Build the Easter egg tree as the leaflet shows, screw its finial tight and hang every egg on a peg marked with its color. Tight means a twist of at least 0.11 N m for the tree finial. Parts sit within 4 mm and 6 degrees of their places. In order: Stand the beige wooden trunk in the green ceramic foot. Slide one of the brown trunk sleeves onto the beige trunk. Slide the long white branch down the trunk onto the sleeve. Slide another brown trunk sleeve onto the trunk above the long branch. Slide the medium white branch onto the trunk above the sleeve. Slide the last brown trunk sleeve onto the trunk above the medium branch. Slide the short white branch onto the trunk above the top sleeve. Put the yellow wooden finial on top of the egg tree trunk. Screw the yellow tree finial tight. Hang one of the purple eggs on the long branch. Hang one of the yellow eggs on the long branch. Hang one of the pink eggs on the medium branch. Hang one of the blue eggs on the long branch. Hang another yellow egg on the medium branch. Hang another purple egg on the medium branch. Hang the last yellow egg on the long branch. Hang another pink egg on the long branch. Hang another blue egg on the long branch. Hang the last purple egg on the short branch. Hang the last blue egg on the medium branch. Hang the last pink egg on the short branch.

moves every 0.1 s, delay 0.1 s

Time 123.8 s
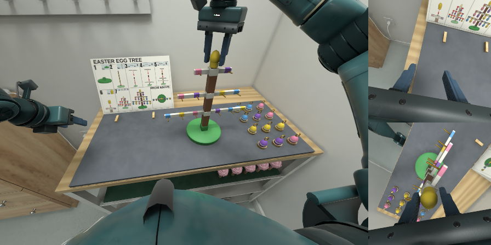C544 R522539358500600499415500553040e576516318 L397584333491582556599500516056e365547238

R500500500500453499500
R500500500500454499500
R500500500500455500460
R500500500500469500500
hold
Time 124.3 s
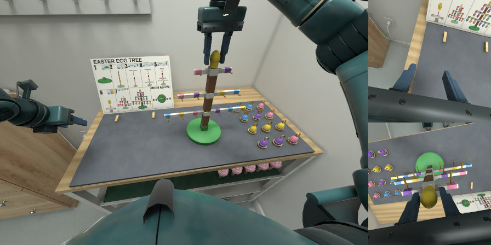C544 R522539358501600500405501469039e575516319 L397584333491582556599500516056e365547238

hold
R500501499500500500500
hold
R500502500
hold
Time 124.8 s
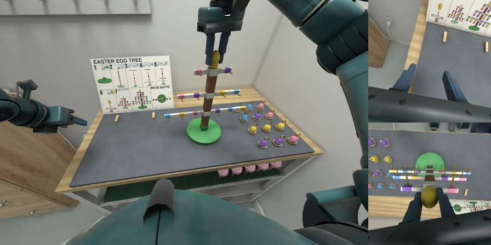C544 R522539358501600500409501459030e576517319 L397584334491582556599500516056e365547238

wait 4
R500503500500522500500e504482492
R500503500500544500500e506467484
R501503501500553501500e504469484
R501503501500554501500
R500503501500554501500e500490494
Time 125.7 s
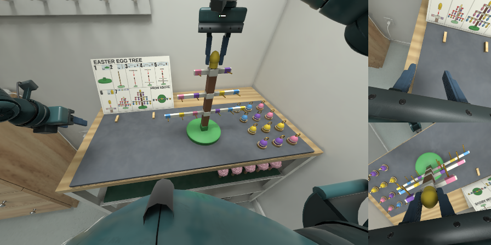C544 R522539358501600500402501520030e577506314 L397584334491582556599500516056e365547238

R500503501500553500500
R500502501500553500500
R500502501501553500500e500492495
R500502501501554500500
R500502501501554500500e500492495
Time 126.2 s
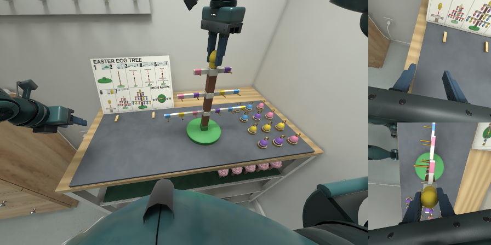C544 R522539358501600500463500593030e577502311 L397584334491582556599500516056e365547238

R500502501501553501500
R500502501501553501500e499492494
R500502501501553500500
R500502501501554500500e497491494
R501502501501554500500
